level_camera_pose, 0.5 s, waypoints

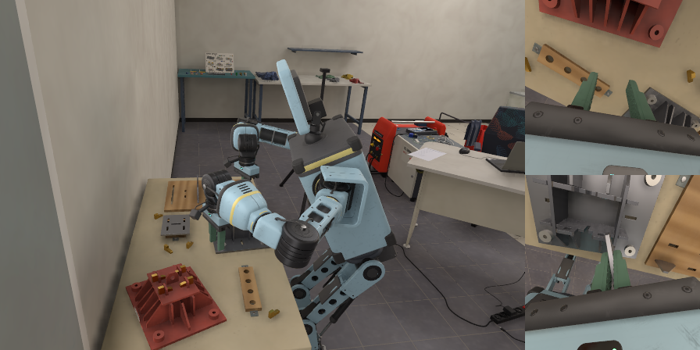R -37 668 1368, -1 100 1, -62 -1 78, 6. L -112 672 993, 0 100 0, -56 0 83, 44. Base. Camera 1677, 2 40 92, 100 -5 0
R491667592499600501438499578006 L472668498500600500444500583044 B500500500

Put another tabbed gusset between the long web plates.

R491667570500600499403500524000
